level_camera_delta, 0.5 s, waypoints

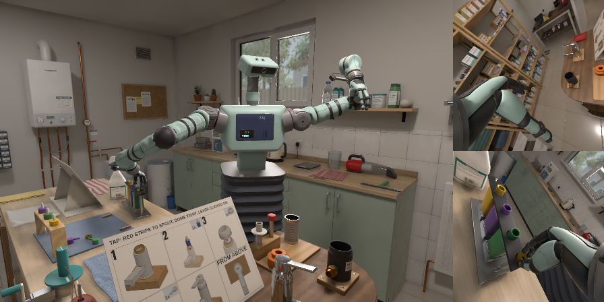R -443 419 1309, 0 100 0, 37 0 93, 12, tips 10 29 104, 17 52 105, 3 53 106. L 524 12 1091, 0 100 0, -9 0 100, 81, tips 13 10 103, 18 -89 104, 3 -90 105. Base. Camera 571, 0 17 99, 100 1 0

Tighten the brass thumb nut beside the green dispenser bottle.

R499494500500479500504t510494501i501500500m500495498 L494498500500500500500 B500500500
